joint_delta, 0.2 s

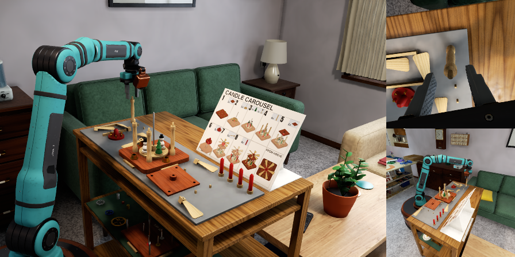R joints -31 15 83 0 82 118, 701 389 155, 0 0 -100, 100 7 0, 44. Base. Camera -205 -1133 675, 61 70 -36, 77 -64 4

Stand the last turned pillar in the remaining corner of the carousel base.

R500502522500476500500 B500500500
